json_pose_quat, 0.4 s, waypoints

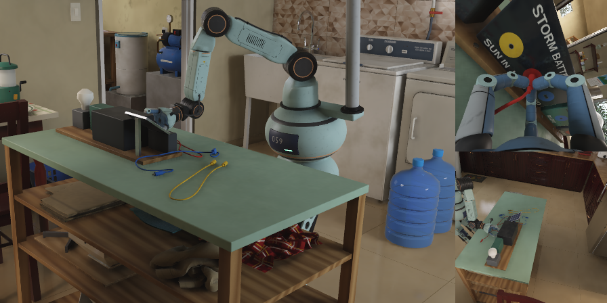R 536 -289 55, 98 -5 -17, 4 -87 49, 8, tips 0 -12 132, 10 6 128, -10 6 132. Base. Camera 1797 1297 565, -71 -65 -28, -68 73 3
{"arm": {"position": [0.536, -0.289, 0.055], "rotation": [0.182, 0.745, 0.180, 0.616], "gripper": 0.008, "thumb": [0.000, -0.012, 0.132], "index": [0.010, 0.006, 0.128], "middle": [-0.010, 0.006, 0.132]}, "base": [0.000, 0.000, 0.000]}

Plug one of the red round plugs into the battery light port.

{"arm": {"position": [0.533, -0.289, 0.055], "rotation": [0.182, 0.743, 0.182, 0.617], "gripper": 0.000, "thumb": [0.000, 0.004, 0.119], "index": [-0.007, -0.004, 0.114], "middle": [0.011, -0.007, 0.111]}, "base": [0.000, 0.000, 0.001]}
